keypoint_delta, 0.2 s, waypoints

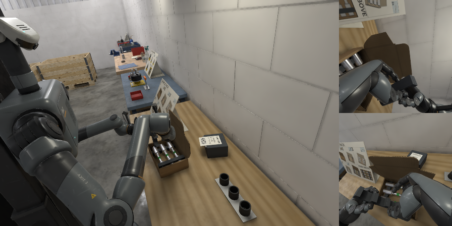R -116 520 736, -61 63 47, 79 47 40, 22, tips 17 19 123, 26 73 125, 6 44 75, -13 40 67. L -156 515 791, 55 -34 -76, -81 -42 -40, 10, tips 15 -27 123, 25 -61 125, 6 -45 63, -14 -43 56. Base. Camera 1548, -6 48 88, 99 13 0

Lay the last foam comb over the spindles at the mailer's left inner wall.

R504496497496498498503502502t500500500i500500500m500500500r500500500 L500500500507504504492496497t503486497i499514495m500500500r500500500 B500500500
